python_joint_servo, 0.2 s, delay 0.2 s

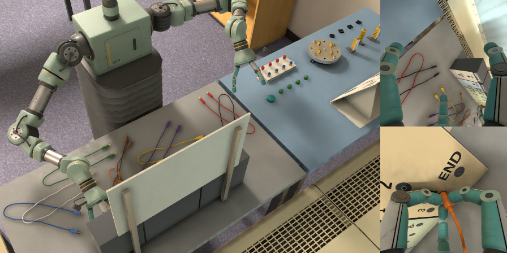R joints 33 55 -41 98 32 -45 -123, 651 -386 911, 89 3 -45, -45 -3 -89, 14, tips 0 -11 129, 15 9 132, -15 8 132. L joints 83 82 -70 127 87 -75 -115, 510 380 1099, 73 -9 -67, 67 -7 74, 142, tips 0 82 147, 71 -41 147, -71 -41 147. Torso joints 380. Base. Camera 1300 -539 2317, -49 37 -79, 57 82 3
right.servo_j([0.569, 0.962, -0.707, 1.711, 0.561, -0.777, -2.138])
right.gripper.move(0.014)
right.move_thumb(0.000, -0.011, 0.129)
right.move_index(0.015, 0.009, 0.132)
right.move_middle(-0.015, 0.008, 0.132)
left.servo_j([1.444, 1.427, -1.222, 2.215, 1.517, -1.315, -2.003])
left.gripper.move(0.142)
left.move_thumb(0.000, 0.082, 0.147)
left.move_index(0.071, -0.041, 0.147)
left.move_middle(-0.071, -0.041, 0.147)
torso.move(0.380)
base.move(0.000, 0.000, 0.000)

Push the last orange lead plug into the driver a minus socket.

right.servo_j([0.494, 1.068, -0.659, 1.899, 0.574, -0.868, -2.025])
right.gripper.move(0.025)
right.move_thumb(0.000, -0.021, 0.132)
right.move_index(0.018, 0.010, 0.133)
right.move_middle(-0.018, 0.010, 0.133)
left.servo_j([1.445, 1.429, -1.221, 2.217, 1.517, -1.315, -2.003])
